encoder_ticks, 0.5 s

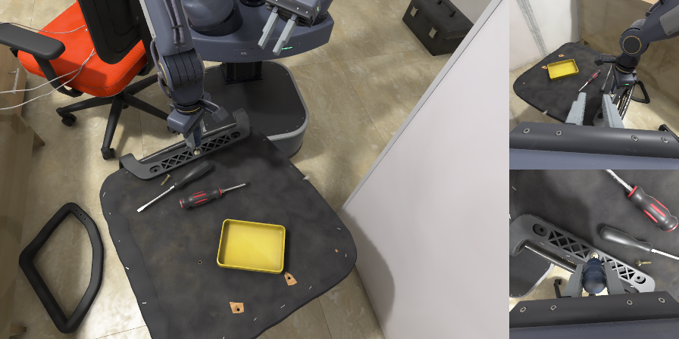R joints 5 37 -6 105 -27 38 -37, 449 -272 625, 0 0 -100, 75 -66 0, 30. L joints -23 19 19 129 49 -13 113, 399 -77 837, 56 -59 -57, -73 -69 0, 26. Torso joints 297. Camera 943 -277 1275, -48 17 -86, 25 97 6
2107,2467,1983,3247,1736,2477,1628,30,1785,2264,2265,3511,2610,1895,3333,26,297

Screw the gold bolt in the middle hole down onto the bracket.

2242,2469,2158,3249,1589,2522,1007,0,1785,2264,2265,3511,2610,1894,3333,26,297
